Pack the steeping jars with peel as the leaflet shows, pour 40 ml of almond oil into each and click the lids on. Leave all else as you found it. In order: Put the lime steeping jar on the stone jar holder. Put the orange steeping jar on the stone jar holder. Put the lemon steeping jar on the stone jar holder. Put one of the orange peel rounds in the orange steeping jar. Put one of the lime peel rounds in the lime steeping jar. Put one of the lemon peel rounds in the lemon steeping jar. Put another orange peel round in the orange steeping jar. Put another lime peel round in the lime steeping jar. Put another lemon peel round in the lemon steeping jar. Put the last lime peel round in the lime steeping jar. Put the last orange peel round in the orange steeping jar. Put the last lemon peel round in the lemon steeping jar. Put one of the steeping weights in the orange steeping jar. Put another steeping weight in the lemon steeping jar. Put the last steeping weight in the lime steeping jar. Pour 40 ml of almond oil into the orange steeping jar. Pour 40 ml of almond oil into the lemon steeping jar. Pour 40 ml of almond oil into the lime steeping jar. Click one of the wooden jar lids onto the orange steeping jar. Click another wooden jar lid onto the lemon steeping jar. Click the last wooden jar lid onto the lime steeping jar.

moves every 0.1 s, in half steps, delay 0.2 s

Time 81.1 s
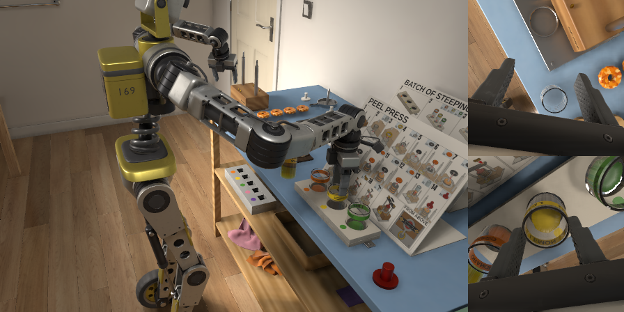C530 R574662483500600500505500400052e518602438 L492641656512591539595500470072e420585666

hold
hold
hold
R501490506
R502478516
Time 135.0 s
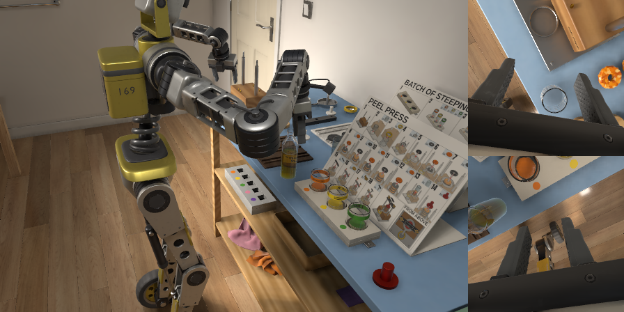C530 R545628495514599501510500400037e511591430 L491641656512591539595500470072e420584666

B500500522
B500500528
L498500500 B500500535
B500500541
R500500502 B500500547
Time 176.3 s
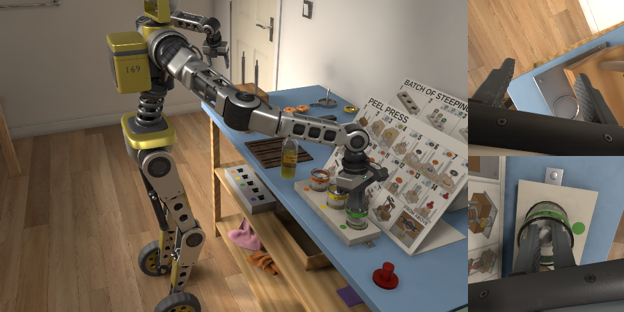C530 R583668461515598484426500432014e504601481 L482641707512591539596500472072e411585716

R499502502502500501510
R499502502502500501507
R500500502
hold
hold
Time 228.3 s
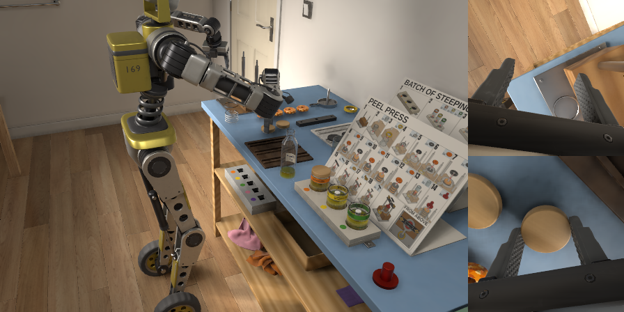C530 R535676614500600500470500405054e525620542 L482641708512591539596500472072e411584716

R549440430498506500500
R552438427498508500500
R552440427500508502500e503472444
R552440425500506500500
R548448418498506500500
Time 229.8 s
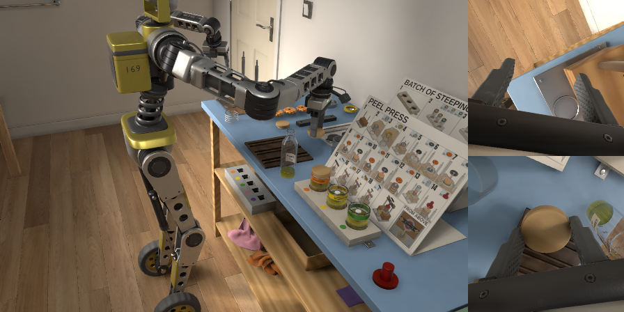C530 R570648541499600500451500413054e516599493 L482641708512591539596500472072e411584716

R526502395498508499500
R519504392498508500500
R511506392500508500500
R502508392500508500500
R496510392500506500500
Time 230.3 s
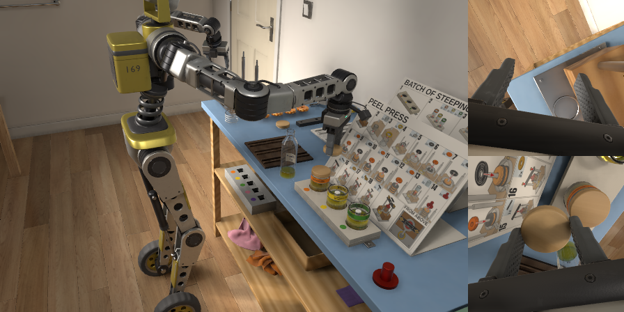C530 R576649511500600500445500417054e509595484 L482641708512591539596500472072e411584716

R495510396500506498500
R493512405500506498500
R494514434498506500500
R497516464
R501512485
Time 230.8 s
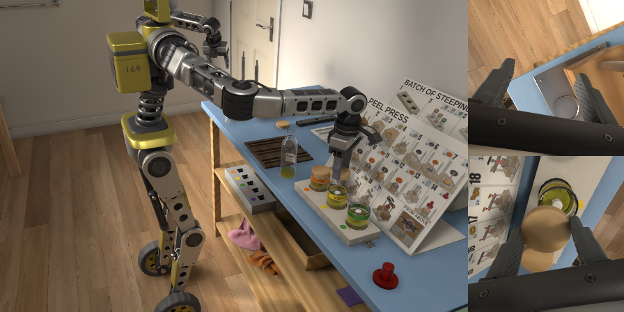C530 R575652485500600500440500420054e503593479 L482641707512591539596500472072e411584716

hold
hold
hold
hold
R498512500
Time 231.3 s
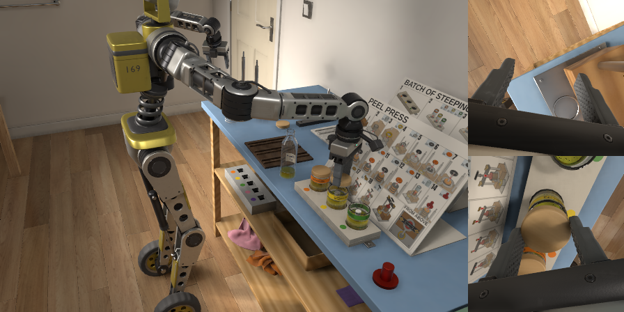C530 R575654483500600499440499420054e503593479 L482641708512591539596500472072e411584716

R496524501
R496526501
R498522500
R500518500
R500514500
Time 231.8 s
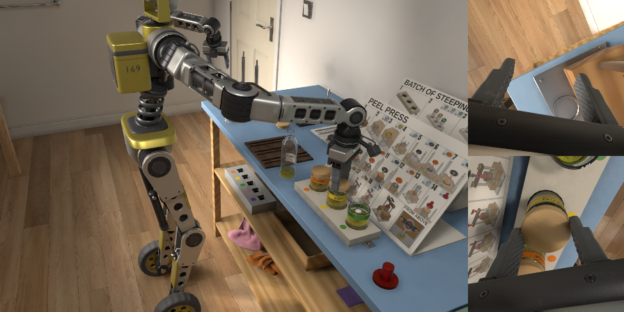C530 R574659483500600500440499420054e503594479 L482641707512591539596500472072e411584716

R500514500
R500518500
R500522500500500500500
R502524500
R500526500
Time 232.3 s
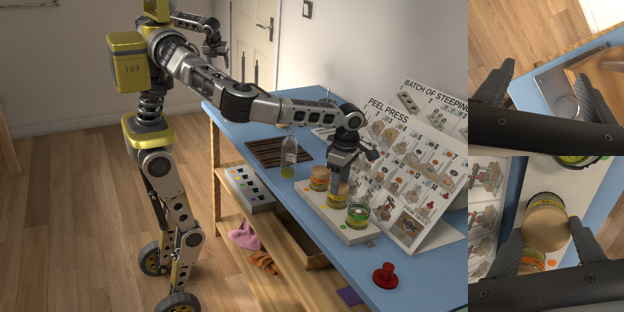C530 R574661483501600500439500420054e503595479 L482641708512591539596500472072e411584716

hold
hold
R500524500
R500516500
R500506500
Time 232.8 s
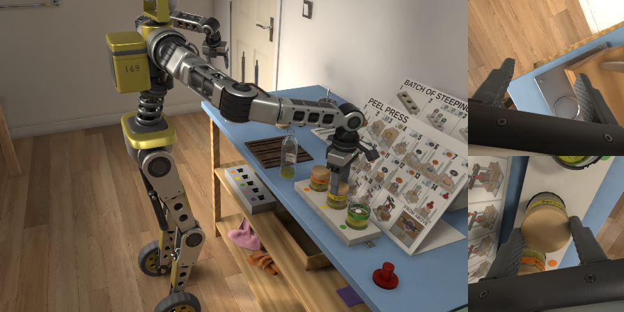C530 R574661483501600500439500420054e503595479 L482642708512591539596500472072e411584716

R500500500
R500496500
R500490500
R500486500
hold
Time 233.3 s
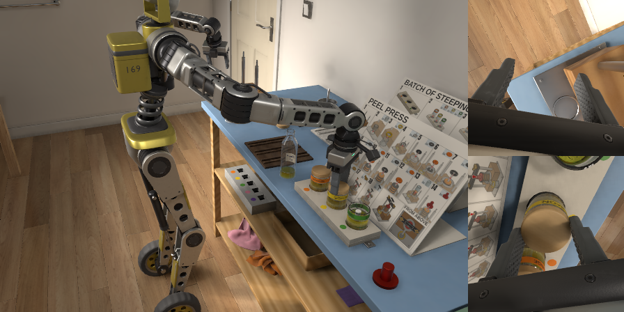C530 R574661483500600500440500420054e503595479 L482641707512591539596500472072e411585716

hold
hold
R500502500
R500506500
R500510500
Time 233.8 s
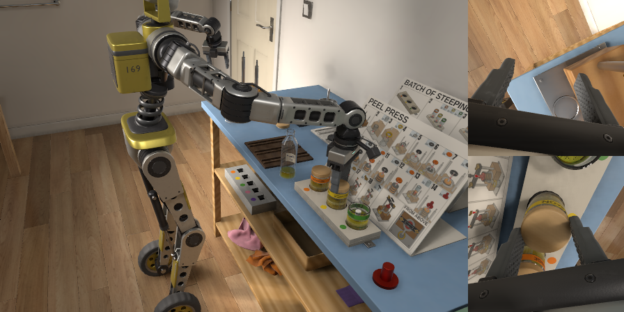C530 R574660483500600500440500420054e503595479 L482641708512591539596500472072e411584716

R500508500
R500504500
R500504500500500500518
hold
R500502500
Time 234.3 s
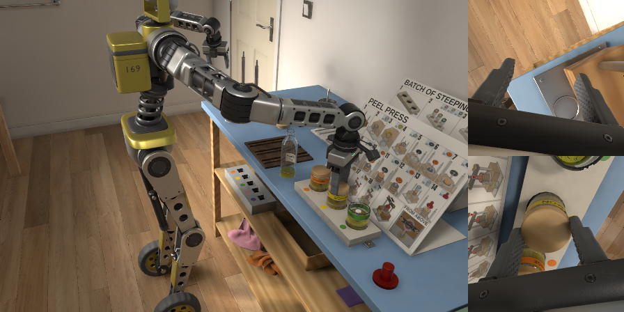C530 R574661483500600500440500420055e503595479 L482641708512591539596500472072e411584716

hold
hold
hold
R500482502
R500464508
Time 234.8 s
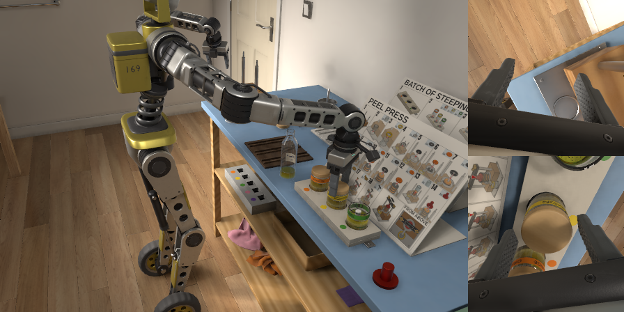C530 R574661483500600500440500420072e503595479 L482641708512591539596500472072e411584716

R493466539
R487476573500500498500
R484484595497500497500
R484488603497500497500
R483490607497500497500
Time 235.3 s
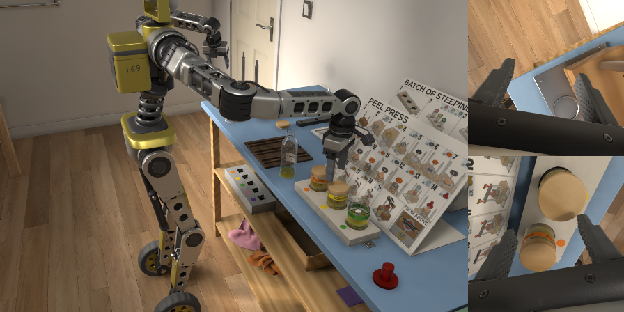C530 R572654494501600499440500420072e502593478 L482641708512591539596500472072e411584716

R481492608
R481494608500500498500
R483496607497500497503
R483498607497500497500e538518538
R483500607499500496500e542516545
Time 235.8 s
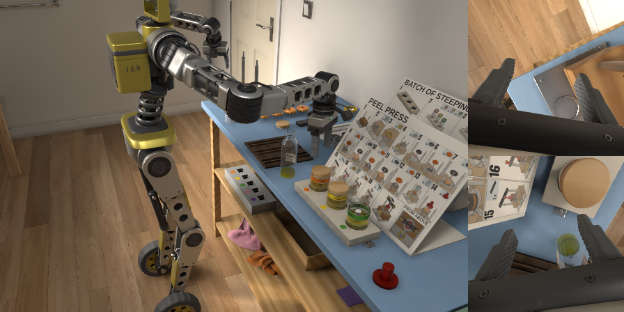C530 R567652524504600496439500420072e506596482 L482641708512591539596500472072e411584716

R483498607499500496500
R481500608497500497500
R481500608497500497500
R483500607
R483500607499500496500
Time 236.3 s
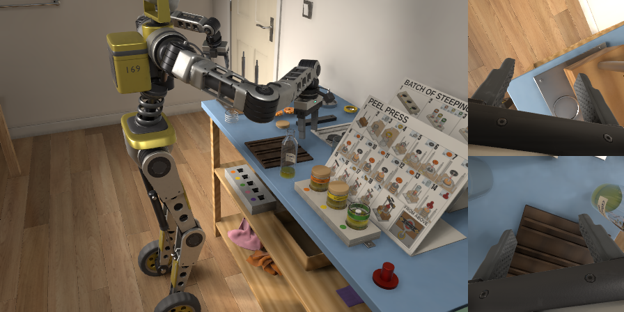C530 R562652557508599493439500421075e520603499 L482641708512591539596500472072e411585716

R483500607497500497500
R483502605497498497500
R483506605497498497500
R481514606499500496500
R483518605499500496500
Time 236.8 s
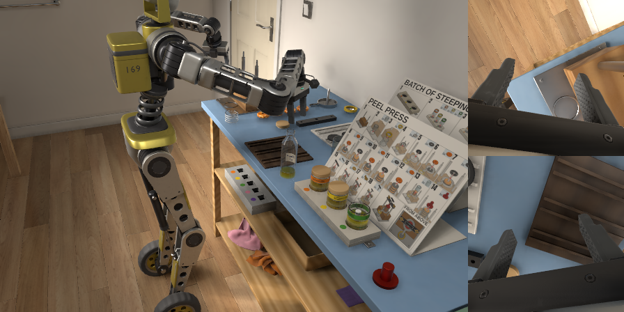C530 R557652587511599491440499420075e529607524 L482641708512591539596500472072e411585716

R483524605497500497500
R482530603497500497500
R485532598499500494500
R486528592
R489522571499500496500
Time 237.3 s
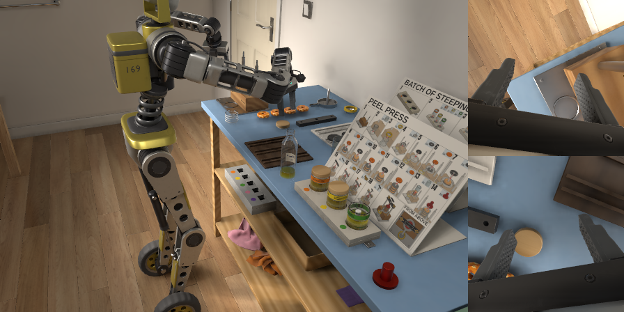C530 R552659616515598488439499421075e529609552 L482641708512591539596500472072e411585716

R493514547
R497508523
hold
hold
hold
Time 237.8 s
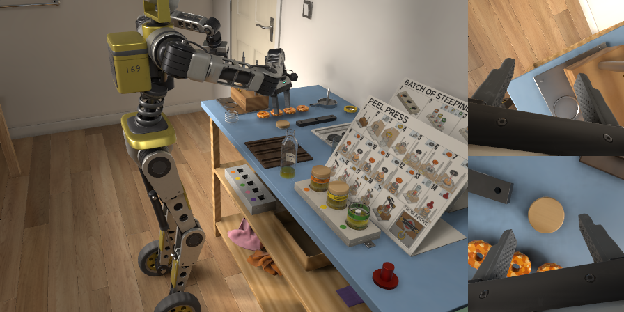C530 R550663627516598487439500421075e525609564 L482641708512591539596500472072e411585716

R501516498
R505532497
R507548496
R507554496
R505550497
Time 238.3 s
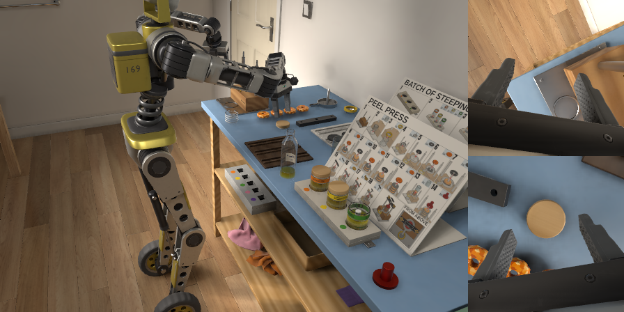C530 R551669626516598487439500421075e524612564 L482641708512591539596500472072e411585716

R504536499502500500469
R500520500
R500508500
hold
hold
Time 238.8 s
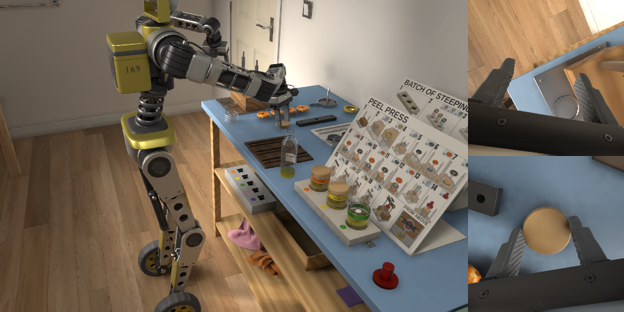C530 R552677626517598488439501421053e523615564 L482641707512591539596500472072e411585716

R501490494
R504474484e508500482
R511458460
R511452436498502500500
R515446420
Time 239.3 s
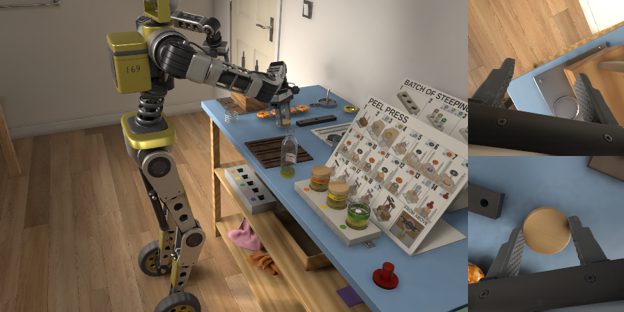C530 R552673623517598488439501421053e524615562 L482641708512591539596500472072e411585716

R516442416500504500500
R516442414500504502500
R517442411499504502500
R517446411
R517452409498502500500
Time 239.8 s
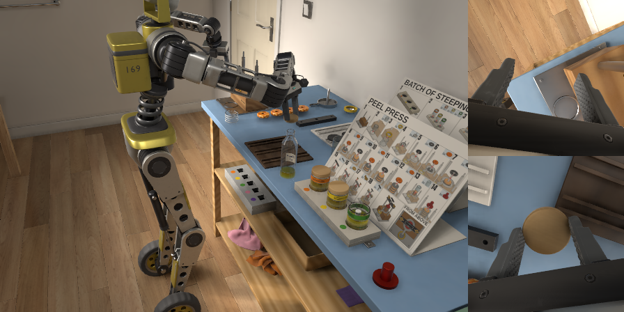C530 R557657598516598488437501422053e530608536 L482641708512591539596500472072e411585716

R518462405500504500500
R519474401
R520486398498504500500
R520494398
R520498398500504500500
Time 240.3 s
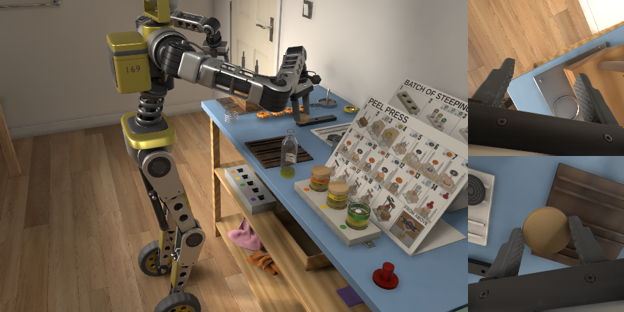C530 R562648572516598487435500424053e527602512 L482641707512591539596500472072e411585716

R518500399
R518500399500502500500
R520500398498504500500
R520498398
R520500398500502500500
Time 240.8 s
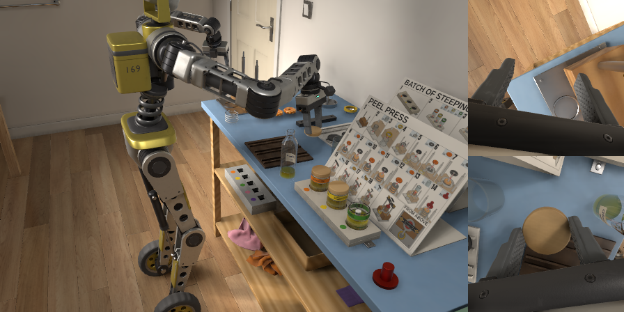C530 R568647543515598486432500426053e517598493 L482641708512591539596500472072e411585716

R520500396500504500500
R520500396
R518500399500502500500
R518500399500504500500
R520502398
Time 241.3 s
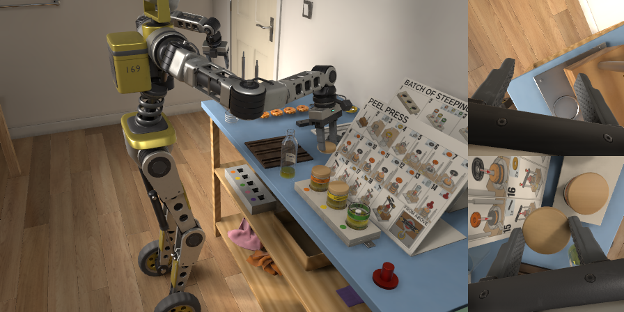C530 R573647515515598486431500428053e506593481 L482641708512591539596500472072e411585716

R520504398498502500500
R518506399498504500500
R520506398500504498500
R520508398500502498500
R518508399500502500500
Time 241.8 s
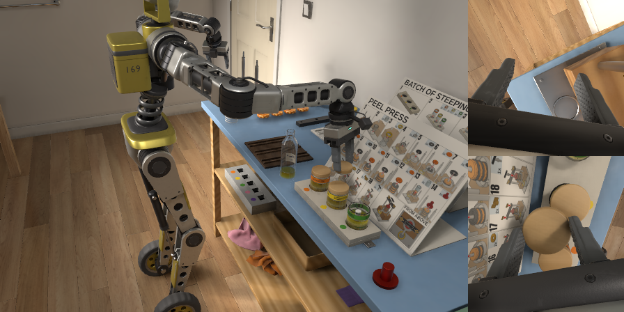C530 R579649486514598485428500430053e501591477 L482641708512591539596500472072e411585716

R519508403498504500500
R518510413
R512514441
R506514468500502498500
R503510487
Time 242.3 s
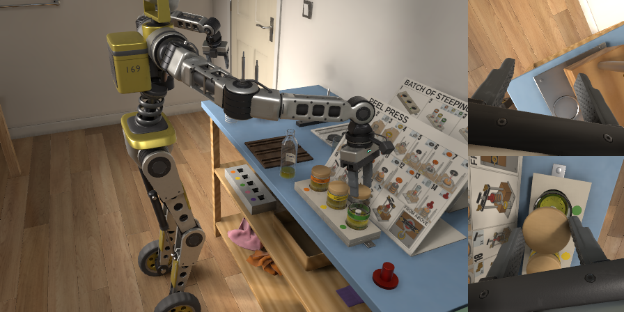C530 R584652462513598485427499432053e505593480 L482641707512591539596500472072e411585716

hold
hold
hold
R500514502
R499528502
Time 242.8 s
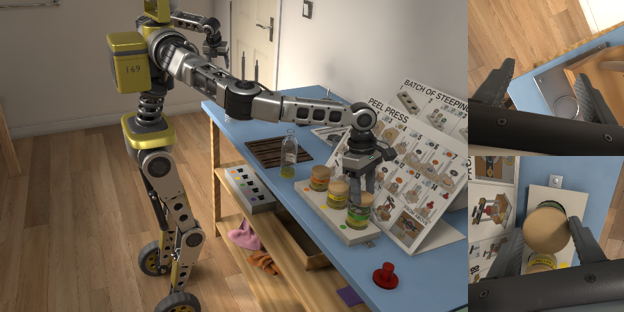C530 R584653460514598485426500432053e505594480 L482641708512591539596500472072e411585716

R499528502
R500520500
R500514500
R500510500
hold
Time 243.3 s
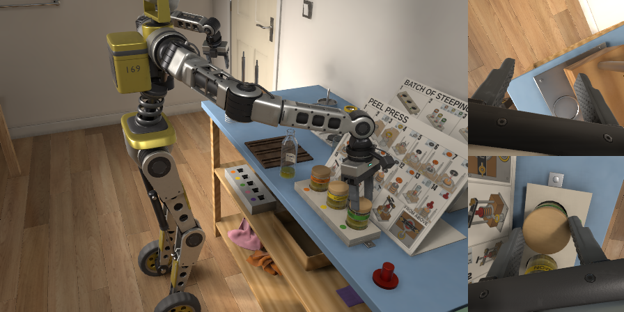C530 R584659461514598485426500432053e506595481 L482641708512591539596500472072e411584716

R500502500500498500513
hold
hold
hold
R500500500
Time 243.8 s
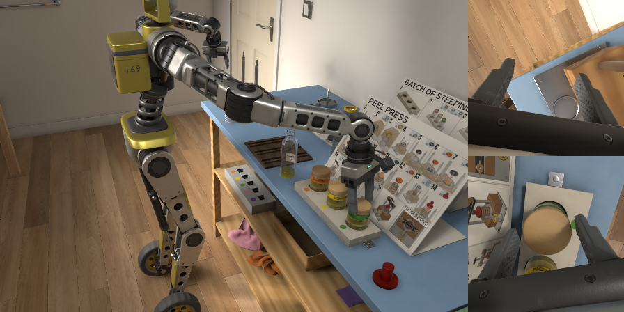C530 R584660461514598485427500432066e506596481 L482641708512591539596500472072e411585716

hold
hold
R500502500500502500500
R500504498
R500504498
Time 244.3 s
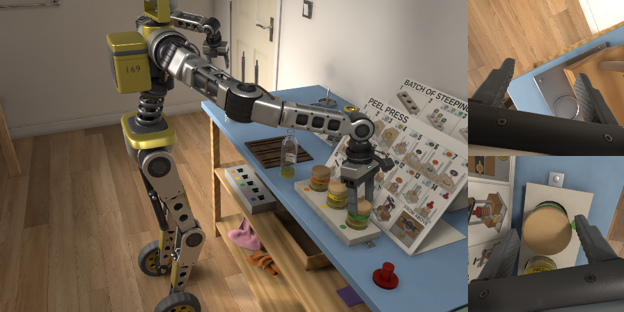C530 R584660461514598485427500432066e506596481 L482641708512591539596500472072e411585716

hold
hold
R500500500500500500478
hold
hold
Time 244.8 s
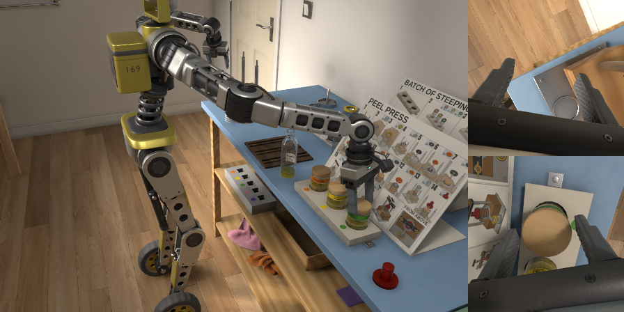C530 R584661460514598485426500432055e506596481 L482641708512591539596500472072e411585716

hold
hold
hold
R500508500
R498514500
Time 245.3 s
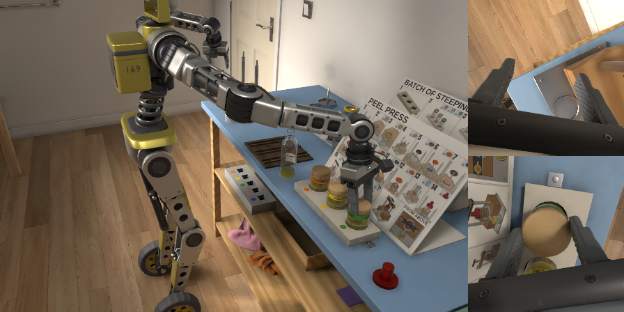C530 R584661460514598485426500432054e506596481 L482641708512591539596500472072e411585716

R498520500
R498524500
hold
R500524500
hold
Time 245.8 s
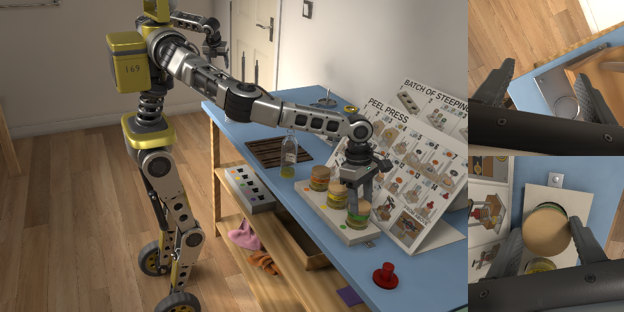C530 R584661460515598484426500432054e506596481 L482641708512591539596500472072e411584716

R500520500
R500512500
R500504500
R500498500
R500492500
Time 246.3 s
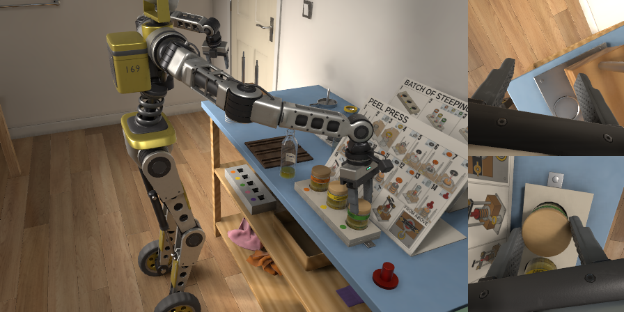C530 R584661460514598485426500432054e506596481 L482641708512591539596500472072e411585716

R500488500
R498486500
hold
R500494500
hold
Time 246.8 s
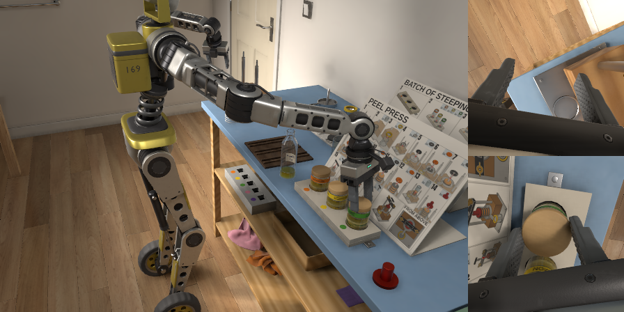C530 R583659460514598485426500432054e505595481 L482641707512591539596500472072e411585716

hold
R500504502
R500508502
R498510500
R498508500
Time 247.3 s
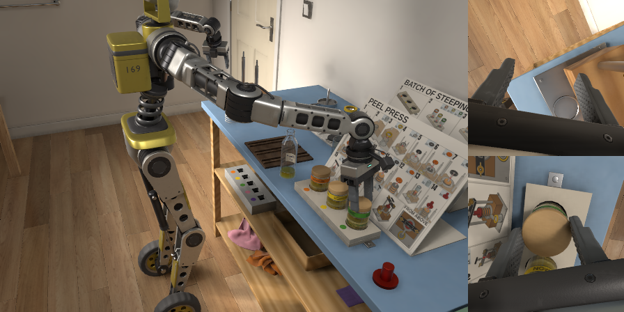C530 R584659460514598485426500432054e505595481 L482641707512591539596500472072e411584716

hold
R500502500500500500518
hold
hold
hold
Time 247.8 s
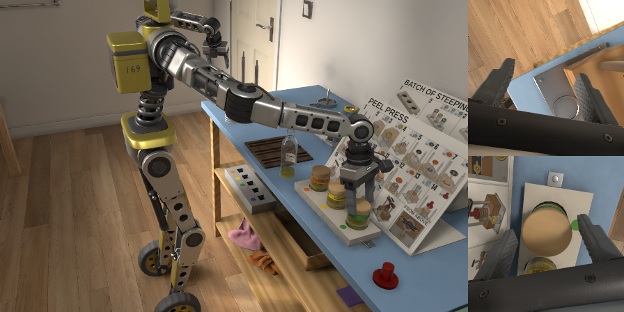C530 R584661460514598485426500432072e506596481 L482641708512591539596500472072e411584716

hold
hold
R500486500
R497470503
R481456513
